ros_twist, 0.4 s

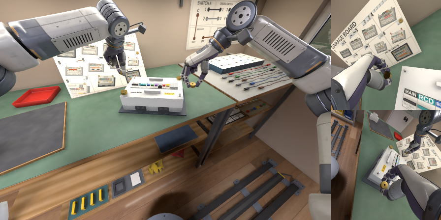R 532 -128 124, 0 0 -100, 12 99 0, 18, tips 15 29 124, 24 63 125, 6 62 125, -10 43 56, -22 42 51. L 659 182 126, 0 0 -100, -83 -56 0, 18, tips 14 -30 125, 24 -62 125, 6 -63 125, -10 -43 56, -22 -42 51. Base. Head -2 41. Camera 134 -3 335, 75 -3 -66, -4 -100 0

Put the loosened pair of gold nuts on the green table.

right_twist: {linear: {x: 0.031, y: -0.070, z: -0.077}, angular: {x: 0.00, y: 0.00, z: -1.39}}
right_gripper: {position: 0.003}
right_thumb: {thumb_x: -0.002, thumb_y: 0.003, thumb_z: 0.000}
right_index: {index_x: 0.000, index_y: 0.000, index_z: 0.000}
right_middle: {middle_x: 0.000, middle_y: 0.000, middle_z: 0.000}
right_ring: {ring_x: 0.000, ring_y: 0.000, ring_z: 0.000}
right_little: {little_x: 0.000, little_y: 0.000, little_z: 0.000}
left_twist: {linear: {x: -0.050, y: 0.082, z: -0.044}, angular: {x: 0.00, y: -0.01, z: -1.37}}
left_gripper: {position: 0.003}
left_thumb: {thumb_x: 0.000, thumb_y: 0.000, thumb_z: 0.000}
left_index: {index_x: 0.000, index_y: 0.000, index_z: 0.000}
left_middle: {middle_x: 0.000, middle_y: 0.000, middle_z: 0.000}
left_ring: {ring_x: 0.000, ring_y: 0.000, ring_z: 0.000}
left_little: {little_x: 0.000, little_y: 0.000, little_z: 0.000}
cmd_vel: {linear: {x: 0.000, y: 0.000}, angular: {z: 0.000}}
head: {pan: 0.00, tilt: 0.00}
